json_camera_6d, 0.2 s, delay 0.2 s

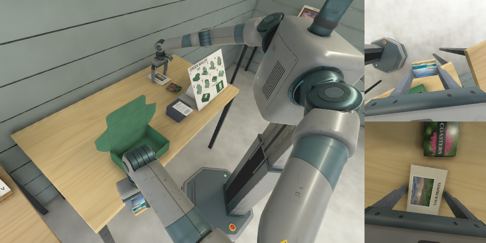R -180 -342 1513, -14 67 73, -58 54 -61, 128. L -143 275 677, -14 68 72, -82 33 -47, 74. Base. Camera 910, 14 -67 -73
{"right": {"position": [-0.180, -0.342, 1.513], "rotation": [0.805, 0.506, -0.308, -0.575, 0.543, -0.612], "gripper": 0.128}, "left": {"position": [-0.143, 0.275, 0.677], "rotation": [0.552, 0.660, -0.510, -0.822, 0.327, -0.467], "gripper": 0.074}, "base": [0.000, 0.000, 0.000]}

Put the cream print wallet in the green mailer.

{"right": {"position": [-0.181, -0.342, 1.513], "rotation": [0.806, 0.506, -0.308, -0.575, 0.544, -0.611], "gripper": 0.098}, "left": {"position": [-0.144, 0.275, 0.677], "rotation": [0.552, 0.660, -0.510, -0.822, 0.327, -0.466], "gripper": 0.063}, "base": [0.000, 0.000, 0.000]}
